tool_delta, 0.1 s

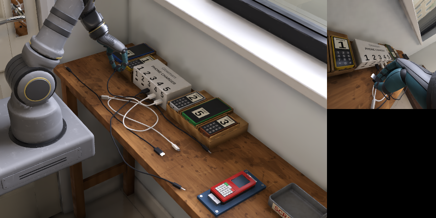R -109 795 1280, 2 100 -1, 92 -2 -40, 10, tips 11 28 104, 17 51 105, 3 51 105. Base. Camera 1689, 3 60 80, 100 -5 0

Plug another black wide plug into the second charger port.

R483523514499499524490t503524490i500487495m501488494 B500500500
